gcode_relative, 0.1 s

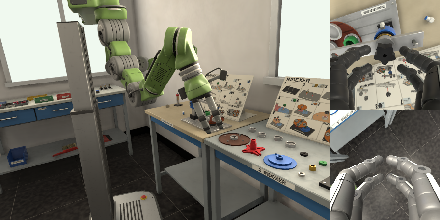R 316 -696 239, 29 -22 -93, -36 -93 10, 4, tips 18 -10 147, 18 10 147, -18 10 147, -18 -10 147. L 546 57 193, 9 -3 -100, 3 100 -3, 47, tips 18 31 147, 18 -31 147, -18 -31 146, -18 31 146. Base. Camera 63 -1243 455, 20 94 -26, 97 -23 -8

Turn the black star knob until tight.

T1 G91 G1 X0.0 Y0.0 Z0.0 A0.0 B0.0 C0.0 S4.0
T2 G91 G1 X-0.9 Y2.0 Z-0.3 A-0.2 B0.2 C12.0 S47.1
